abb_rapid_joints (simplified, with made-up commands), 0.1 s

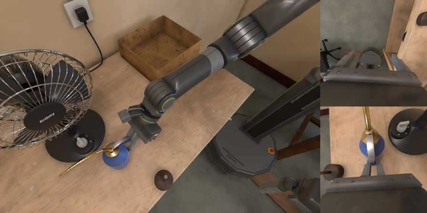R joints 40 22 41 23 -48 -4, 736 -403 946, 57 -5 -82, -9 -100 0, 14. L joints 51 -18 62 -7 -111 22, 600 -11 1069, 0 0 -100, 0 -100 0, 110. Torso joints 902. Camera 794 -239 1463, -38 -32 -87, -71 70 5
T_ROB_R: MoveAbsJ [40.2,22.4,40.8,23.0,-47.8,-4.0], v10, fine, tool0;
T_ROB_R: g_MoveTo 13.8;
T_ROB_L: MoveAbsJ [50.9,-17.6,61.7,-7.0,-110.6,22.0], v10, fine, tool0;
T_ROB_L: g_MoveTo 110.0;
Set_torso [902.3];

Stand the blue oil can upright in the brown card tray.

T_ROB_R: MoveAbsJ [39.8,22.5,41.9,22.9,-48.7,-3.6], v50, fine, tool0;
T_ROB_R: g_MoveTo 0.6;
